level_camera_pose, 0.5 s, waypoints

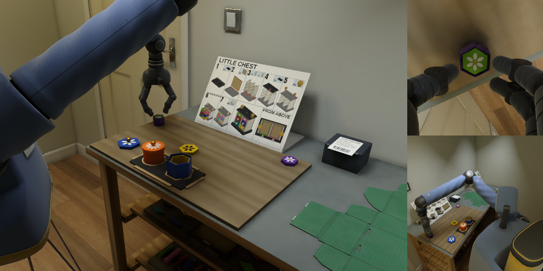R -180 469 1244, -1 100 1, -95 0 -30, 40, tips 0 -32 177, 15 30 178, -15 31 178. Base. Camera 545, 1 42 91, 100 -2 0
R455617561499600501405500470040t500500500i500500500m500500500 B500500500

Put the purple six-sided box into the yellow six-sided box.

R455616561499600501402499481050t500496500i500504500m500504500
